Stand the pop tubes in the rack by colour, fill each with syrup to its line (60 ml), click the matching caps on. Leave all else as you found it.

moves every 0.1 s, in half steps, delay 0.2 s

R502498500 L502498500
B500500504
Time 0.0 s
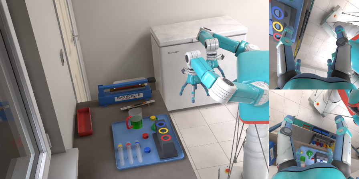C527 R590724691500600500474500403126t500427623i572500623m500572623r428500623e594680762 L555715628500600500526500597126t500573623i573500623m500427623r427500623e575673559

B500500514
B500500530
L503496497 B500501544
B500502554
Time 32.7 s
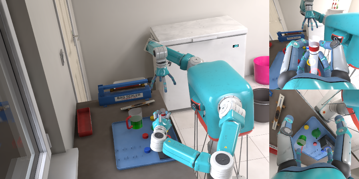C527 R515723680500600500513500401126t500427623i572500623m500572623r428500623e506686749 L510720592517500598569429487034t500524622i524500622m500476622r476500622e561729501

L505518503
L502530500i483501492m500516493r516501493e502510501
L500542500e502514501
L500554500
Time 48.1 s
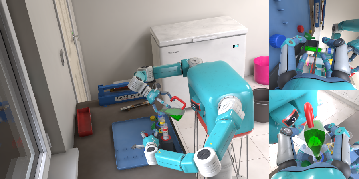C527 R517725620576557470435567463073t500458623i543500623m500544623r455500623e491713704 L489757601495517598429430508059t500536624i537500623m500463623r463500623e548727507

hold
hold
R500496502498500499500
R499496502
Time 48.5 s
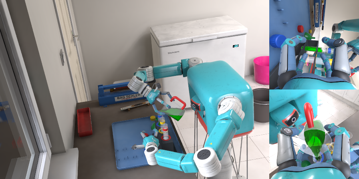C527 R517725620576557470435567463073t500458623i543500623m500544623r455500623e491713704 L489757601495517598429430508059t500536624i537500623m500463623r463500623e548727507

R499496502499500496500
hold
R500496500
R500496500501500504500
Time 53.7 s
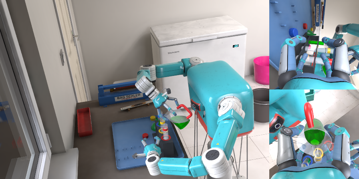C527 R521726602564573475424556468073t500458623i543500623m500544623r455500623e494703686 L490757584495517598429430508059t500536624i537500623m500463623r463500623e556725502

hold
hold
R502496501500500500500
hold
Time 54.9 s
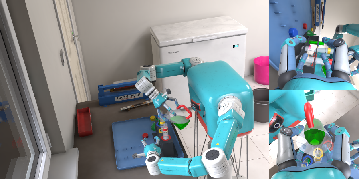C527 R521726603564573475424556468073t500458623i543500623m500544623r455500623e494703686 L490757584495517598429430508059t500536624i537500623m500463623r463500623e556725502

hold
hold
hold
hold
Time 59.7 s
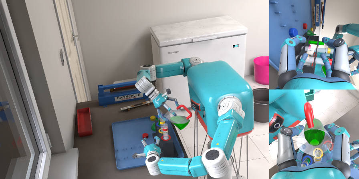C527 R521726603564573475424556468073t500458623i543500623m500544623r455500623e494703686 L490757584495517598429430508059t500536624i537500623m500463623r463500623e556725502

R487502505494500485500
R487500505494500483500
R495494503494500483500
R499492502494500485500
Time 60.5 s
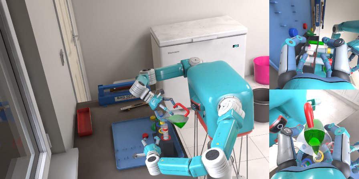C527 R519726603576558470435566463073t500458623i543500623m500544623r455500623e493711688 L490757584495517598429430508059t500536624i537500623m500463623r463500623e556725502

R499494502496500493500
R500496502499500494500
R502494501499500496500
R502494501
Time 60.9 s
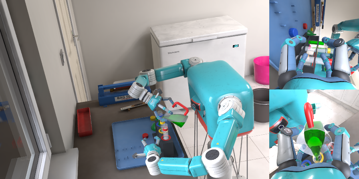C527 R518725604578554469438569462073t500458623i543500623m500544623r455500623e493712689 L490757584495517598429430508059t500536624i537500623m500463623r463500623e556725502

R500496500500500498500
hold
R502496500500500498500
R502496501
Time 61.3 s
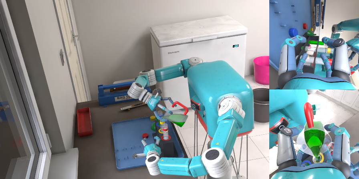C527 R518725604579552469439569462073t500458623i543500623m500544623r455500623e493713689 L490757584495517598429430508059t500536624i537500623m500463623r463500623e556725502

R502496501498500499500
hold
R500496502500500498500
hold
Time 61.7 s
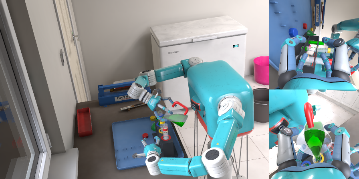C527 R518725604580551468440569461073t500458623i543500623m500544623r455500623e493713689 L490757584495517598429430508059t500536624i537500623m500463623r463500623e556725502

R500496500500500498500
hold
hold
R502496501500500498500
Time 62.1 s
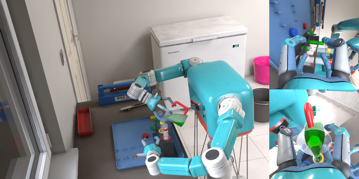C527 R518725604580551468440570461073t500458623i543500623m500544623r455500623e493713689 L490757584495517598429430508059t500536624i537500623m500463623r463500623e556725502

hold
hold
R502496500498500499500
hold
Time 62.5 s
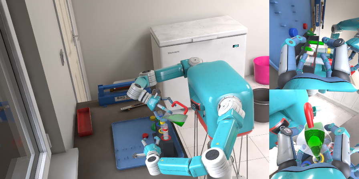C527 R518725604581550468441571461073t500458623i543500623m500544623r455500623e493714689 L490757584495517598429430508059t500536624i537500623m500463623r463500623e556725502

R500496502500500498500
hold
R500496502500500498500
hold
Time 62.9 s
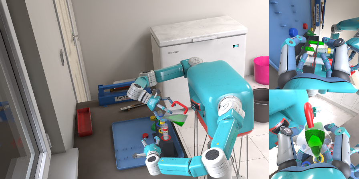C527 R518725604581549468442571460073t500458623i543500623m500544623r455500623e493714689 L490757584495517598429430508059t500536624i537500623m500463623r463500623e556725502

R502496500
hold
hold
hold
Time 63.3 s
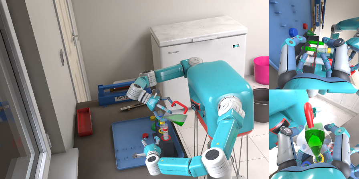C527 R518724604581548468442571460073t500458623i543500623m500544623r455500623e493714689 L490757584495517598429430508059t500536624i537500623m500463623r463500623e556725502

hold
hold
hold
hold
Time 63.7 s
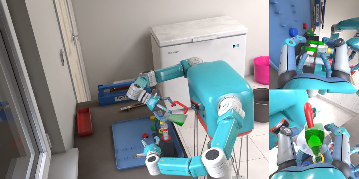C527 R518724604581548468442571460073t500458623i543500623m500544623r455500623e493714689 L490757584495517598429430508059t500536624i537500623m500463623r463500623e556725502

hold
hold
hold
hold
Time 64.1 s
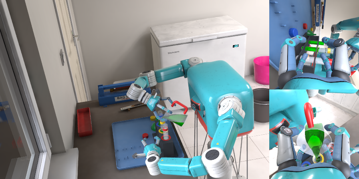C527 R518724604581548468442571460073t500458623i543500623m500544623r455500623e493714689 L490757584495517598429430508059t500536624i537500623m500463623r463500623e556725502

hold
hold
hold
hold
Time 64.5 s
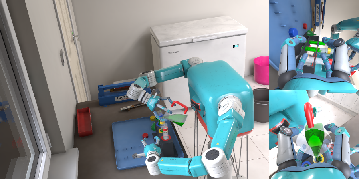C527 R518724604581548468442571460073t500458623i543500623m500544623r455500623e493714689 L490757584495517598429430508059t500536624i537500623m500463623r463500623e556725502

hold
hold
hold
hold
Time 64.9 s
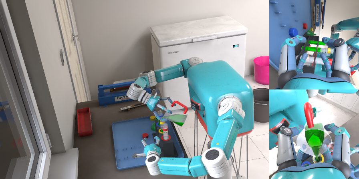C527 R518724604581548468442571460073t500458623i543500623m500544623r455500623e493714689 L490757584495517598429430508059t500536624i537500623m500463623r463500623e556725502

hold
hold
hold
hold
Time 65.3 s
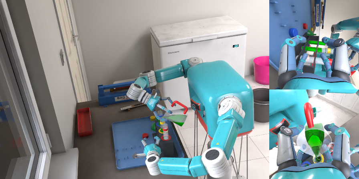C527 R518724604581548468442571460073t500458623i543500623m500544623r455500623e493714689 L490757584495517598429430508059t500536624i537500623m500463623r463500623e556725502

hold
R500496502500500498500
R499496502499500496500
hold
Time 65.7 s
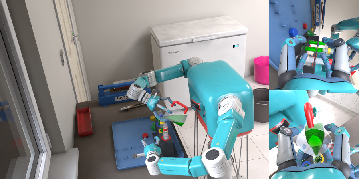C527 R518724604582548468442571460073t500458623i543500623m500544623r455500623e493715689 L490757584495517598429430508059t500536624i537500623m500463623r463500623e556725502

R500498500501500504500
R506500499506500517500
R512504497511500528500
R512502497508500525500
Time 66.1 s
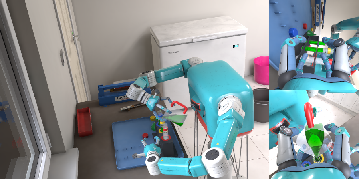C527 R517725604581550468441571461073t500458623i543500623m500544623r455500623e493715689 L490757584495517598429430508059t500536624i537500623m500463623r463500623e556725502

R508500498506500515500
hold
hold
hold
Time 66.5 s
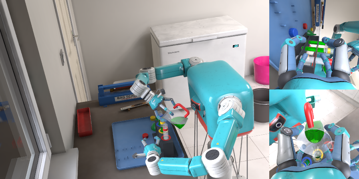C527 R519726603572564472430563465073t500458623i543500623m500544623r455500623e494708688 L490757584495517598429430508059t500536624i537500623m500463623r463500623e556725502

hold
hold
hold
hold
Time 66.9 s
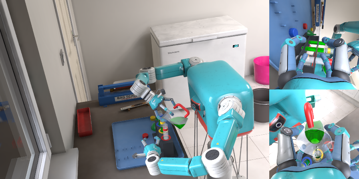C527 R519726603572564472431563465073t500458623i543500623m500544623r455500623e494708688 L490757584495517598429430508059t500536624i537500623m500463623r463500623e556725502

hold
hold
hold
hold
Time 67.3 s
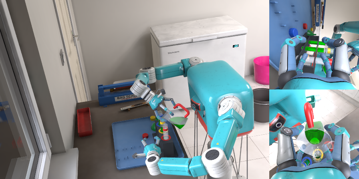C527 R519726603572564472431563465073t500458623i543500623m500544623r455500623e494708688 L490757584495517598429430508059t500536624i537500623m500463623r463500623e556725502

hold
hold
hold
hold
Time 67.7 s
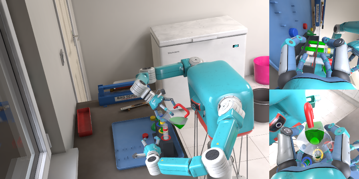C527 R519726603572564472431563465073t500458623i543500623m500544623r455500623e494708688 L490757584495517598429430508059t500536624i537500623m500463623r463500623e556725502

hold
hold
hold
hold
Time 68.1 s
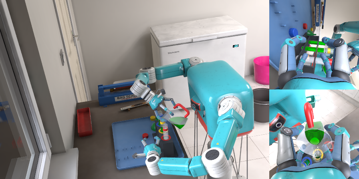C527 R519726603572564472431563465073t500458623i543500623m500544623r455500623e494708688 L490757584495517598429430508059t500536624i537500623m500463623r463500623e556725502

hold
hold
hold
hold
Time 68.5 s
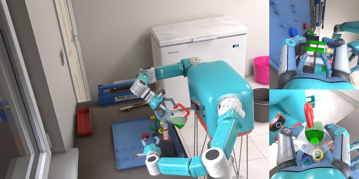C527 R519726603572564472431563465073t500458623i543500623m500544623r455500623e494708688 L490757584495517598429430508059t500536624i537500623m500463623r463500623e556725502

hold
hold
hold
hold
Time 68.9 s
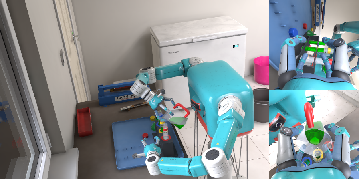C527 R519726603572564472431563465073t500458623i543500623m500544623r455500623e494708688 L490757584495517598429430508059t500536624i537500623m500463623r463500623e556725502

hold
hold
hold
hold
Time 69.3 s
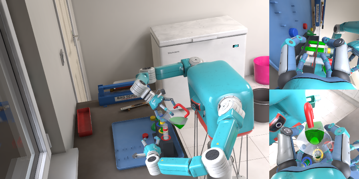C527 R519726603572564472431563465073t500458623i543500623m500544623r455500623e494708688 L490757584495517598429430508059t500536624i537500623m500463623r463500623e556725502

hold
hold
hold
R509490494500506500500 L502498491
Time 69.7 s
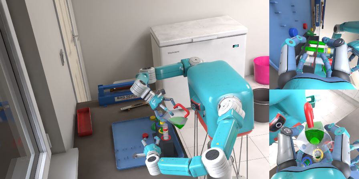C527 R519726603572564472431563465073t500458623i543500623m500544623r455500623e494708688 L490757584495517598429430508059t500536624i537500623m500463623r463500623e556725502

R515484484500512500500 L503498481
R517480469500520500500 L506498466500502500500
R518480456500526502500 L507496453
R513484445500530502500 L505496447e511488493
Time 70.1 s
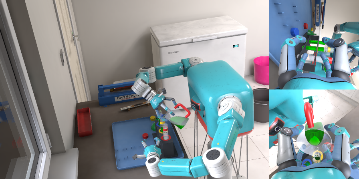C527 R520724601570564468428563470073t500458623i543500623m500544623r455500623e494707688 L490757581495517598429430509059t500536624i537500623m500463623r463500623e557725502

R506490441500530500500 L506498451500502500500
R497498447500526500500 L505498462
R491506457500522500500 L504498474
R490508469500516500500
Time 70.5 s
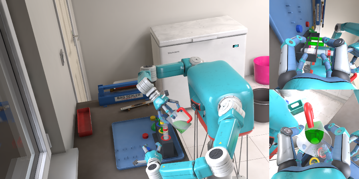C527 R521723587559565453423562488073t500458623i543500623m500544623r455500623e496703683 L491757569497517599429430510059t500536624i537500623m500463623r463500623e559723500

R493506481500510500500
R496502491
hold
R502496501498500500500
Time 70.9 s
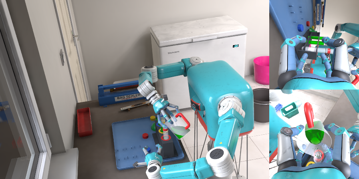C527 R519724582555565448422562495073t500458623i543500623m500544623r455500623e496703680 L491757567497517598429430510059t500536624i537500623m500463623r463500623e560722500

R502496501
hold
hold
hold
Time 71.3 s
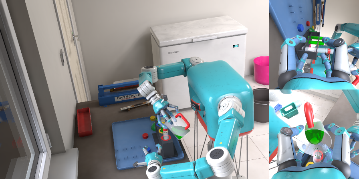C527 R519724582555565447422562494073t500458623i543500623m500544623r455500623e496703681 L491757568497517598429430510059t500536624i537500623m500463623r463500623e560722500

hold
hold
hold
hold
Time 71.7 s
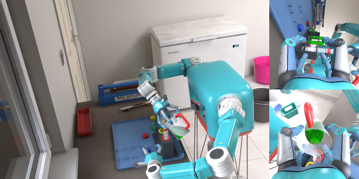C527 R519725582555565447422562494073t500458623i543500623m500544623r455500623e496703681 L491757568497517598429430510059t500536624i537500623m500463623r463500623e560722500

hold
hold
hold
hold
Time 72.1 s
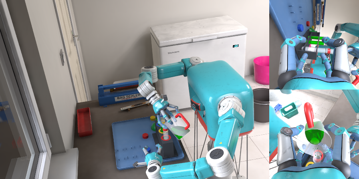C527 R519725582555565448422562494073t500458623i543500623m500544623r455500623e496703681 L491757568497517598429430510059t500536624i537500623m500463623r463500623e560722500

hold
hold
hold
hold
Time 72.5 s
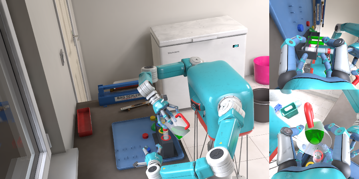C527 R519725582555565448422562494073t500458623i543500623m500544623r455500623e496703681 L491757568497517598429430510059t500536624i537500623m500463623r463500623e560722500

hold
hold
hold
hold
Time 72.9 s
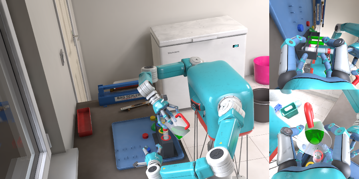C527 R519724582555565448422562494073t500458623i543500623m500544623r455500623e496703681 L491757568497517598429430510059t500536624i537500623m500463623r463500623e560722500

hold
hold
hold
hold
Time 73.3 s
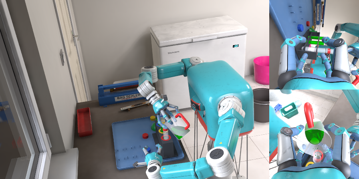C527 R519724582555565448422562494073t500458623i543500623m500544623r455500623e496703681 L491757568497517598429430510059t500536624i537500623m500463623r463500623e560722500

hold
hold
hold
hold
